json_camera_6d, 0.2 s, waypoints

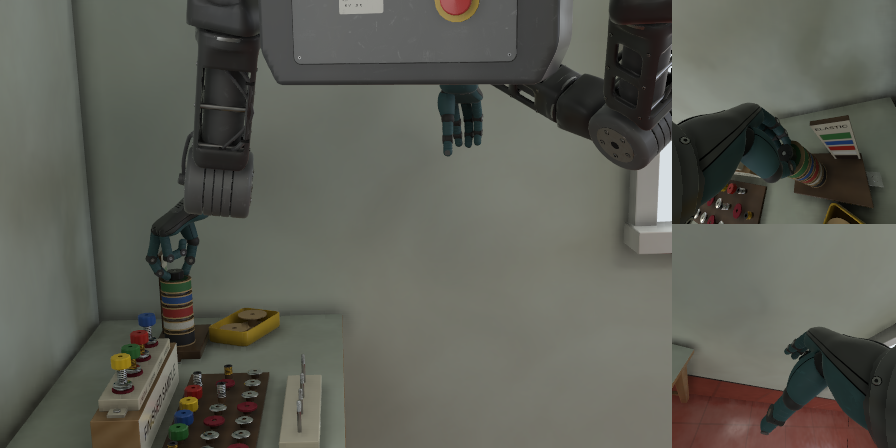R 207 -138 1640, 3 98 22, 33 -21 92, 96, tips 15 -12 123, 21 106 124, 4 106 125, -13 107 122. L -289 84 1704, 3 98 21, 87 -13 48, 23, tips 16 -29 123, 24 -67 124, 6 -68 125, -10 -40 63. Base. Camera 591, -3 -98 -21
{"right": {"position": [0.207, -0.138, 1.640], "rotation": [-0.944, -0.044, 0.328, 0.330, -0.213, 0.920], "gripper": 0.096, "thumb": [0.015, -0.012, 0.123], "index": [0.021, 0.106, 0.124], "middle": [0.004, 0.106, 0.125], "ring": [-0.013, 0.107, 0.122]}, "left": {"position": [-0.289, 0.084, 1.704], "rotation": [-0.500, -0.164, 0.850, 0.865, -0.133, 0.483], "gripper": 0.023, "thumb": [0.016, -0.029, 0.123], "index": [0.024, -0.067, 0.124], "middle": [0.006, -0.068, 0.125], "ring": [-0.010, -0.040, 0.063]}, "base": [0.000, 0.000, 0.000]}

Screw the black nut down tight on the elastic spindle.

{"right": {"position": [0.207, -0.138, 1.640], "rotation": [-0.944, -0.044, 0.328, 0.330, -0.213, 0.920], "gripper": 0.096, "thumb": [0.015, -0.012, 0.123], "index": [0.021, 0.106, 0.124], "middle": [0.004, 0.106, 0.125], "ring": [-0.013, 0.107, 0.122]}, "left": {"position": [-0.289, 0.084, 1.704], "rotation": [-0.383, -0.179, 0.906, 0.923, -0.109, 0.368], "gripper": 0.008, "thumb": [0.018, -0.059, 0.111], "index": [0.022, -0.050, 0.119], "middle": [0.006, -0.050, 0.118], "ring": [-0.010, -0.040, 0.061]}, "base": [0.000, 0.000, 0.000]}
